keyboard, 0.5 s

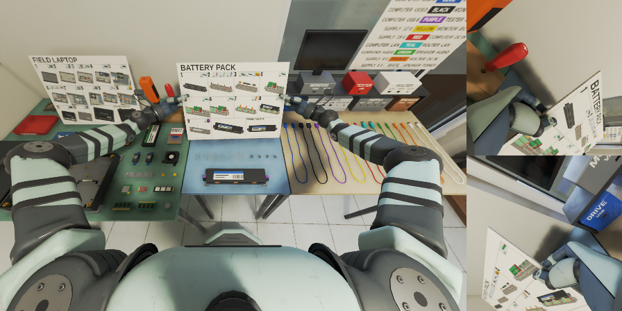R 196 414 545, -94 -31 16, -2 51 86, 0, tips 13 34 104, 14 42 105, 5 38 53, -8 36 47. L -185 407 534, 94 -29 19, 3 -50 -87, 0, tips 13 -30 104, 15 -38 103, 5 -39 54, -9 -37 47. Base. Head 0 58. Camera 609, 0 85 53, 100 0 0

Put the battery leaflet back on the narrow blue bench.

R> a1 f31 s1 L> f30
